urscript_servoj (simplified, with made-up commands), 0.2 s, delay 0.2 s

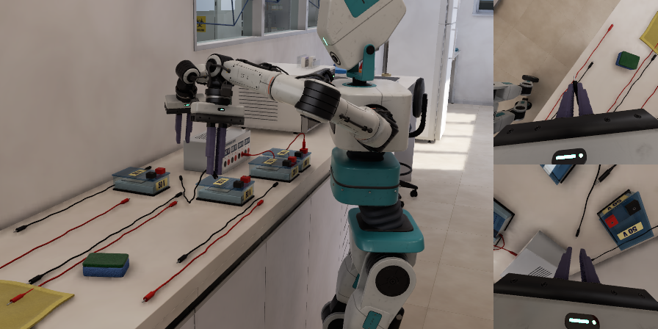R joints 103 6 -95 44 -101 103 -76, 632 -178 1075, 13 -37 -92, 94 35 0, 20. L joints 126 52 -109 95 99 -106 155, 466 356 1122, 4 25 -97, 90 42 14, 10. Torso joints 384. Base. Camera 305 1794 1538, 5 -96 -27, -100 -6 1
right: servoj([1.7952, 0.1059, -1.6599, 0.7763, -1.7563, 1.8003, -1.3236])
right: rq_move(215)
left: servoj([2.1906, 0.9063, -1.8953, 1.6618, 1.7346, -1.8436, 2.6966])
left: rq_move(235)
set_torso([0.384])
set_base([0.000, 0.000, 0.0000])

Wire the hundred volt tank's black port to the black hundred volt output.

right: servoj([1.6837, 0.0965, -1.7371, 0.7838, -1.8312, 1.7157, -1.2241])
left: rq_move(254)
set_base([0.000, 0.000, 0.0001])
